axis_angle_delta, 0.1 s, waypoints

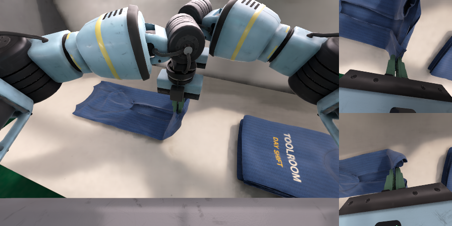R 610 -71 981, 8 -3 -100, -26 -96 1, 4. L 460 -27 981, 0 0 -100, -25 -97 0, 5. Base. Head 0 52. Camera 190 0 1303, 62 0 -79, 0 -100 0

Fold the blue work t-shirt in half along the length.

right position: -0.1 0.1 4.6; rotation: -0.27 0.17 -0.95 0.4; gripper: 0.3
left position: -0.2 0.0 4.7; rotation: -0.16 0.98 0.13 0.4; gripper: 0.4
base: 0.0 0.0 0.0
head: -0.6 0.1
